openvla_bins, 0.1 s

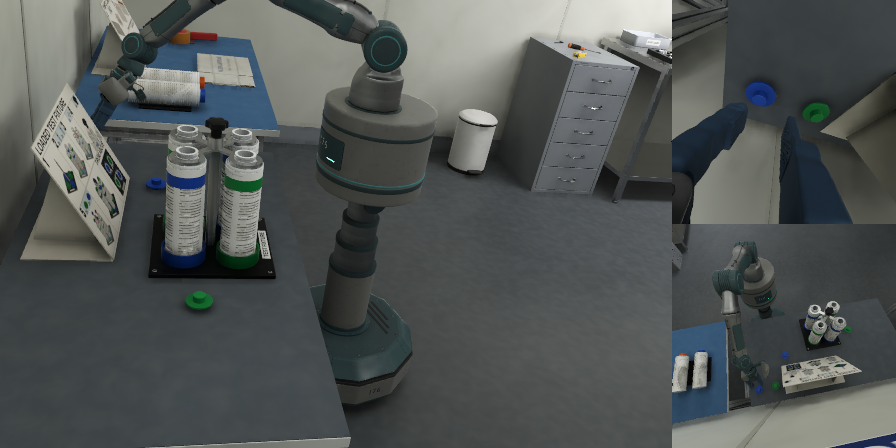R -684 -286 1834, -53 83 16, 37 40 -84, 46. Base. Camera 1584, 15 -87 -48

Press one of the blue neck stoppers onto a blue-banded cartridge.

123 132 133 132 122 127 129 128 128 128
